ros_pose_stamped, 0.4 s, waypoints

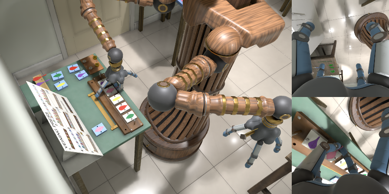R 454 -105 40, 0 0 -100, -11 99 0, 3, tips 0 -11 179, 139 0 162, 0 11 179, -139 0 163. L 148 626 345, 0 0 -100, 68 -74 0, 195, tips 0 110 179, 110 0 179, 0 -110 179, -110 0 179. Camera 831 803 1383, -31 -47 -83, -88 48 6
right_pose: {position: {x: 0.4538, y: -0.1053, z: 0.0403}, orientation: {x: 0.055, y: -0.998, z: 0.002, w: 0.000}}
right_gripper: {position: 0.0034}
right_thumb: {thumb_x: 0.0000, thumb_y: -0.0115, thumb_z: 0.1788}
right_index: {index_x: 0.1395, index_y: 0.0000, index_z: 0.1624}
right_middle: {middle_x: -0.0003, middle_y: 0.0115, middle_z: 0.1790}
right_ring: {ring_x: -0.1391, ring_y: 0.0000, ring_z: 0.1632}
left_pose: {position: {x: 0.1481, y: 0.6264, z: 0.3451}, orientation: {x: -0.931, y: -0.364, z: 0.000, w: 0.000}}
left_gripper: {position: 0.1954}
left_thumb: {thumb_x: 0.0000, thumb_y: 0.1098, thumb_z: 0.1788}
left_index: {index_x: 0.1098, index_y: 0.0000, index_z: 0.1788}
left_middle: {middle_x: 0.0000, middle_y: -0.1099, middle_z: 0.1788}
left_ring: {ring_x: -0.1098, ring_y: 0.0000, ring_z: 0.1788}

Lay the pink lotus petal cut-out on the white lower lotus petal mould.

right_pose: {position: {x: 0.4538, y: -0.1054, z: 0.0407}, orientation: {x: 0.056, y: -0.998, z: 0.002, w: 0.000}}
right_gripper: {position: 0.0024}
right_index: {index_x: 0.1395, index_y: 0.0000, index_z: 0.1623}
right_ring: {ring_x: -0.1397, ring_y: 0.0000, ring_z: 0.1627}
left_pose: {position: {x: 0.1482, y: 0.6262, z: 0.3451}, orientation: {x: -0.931, y: -0.364, z: 0.000, w: 0.000}}
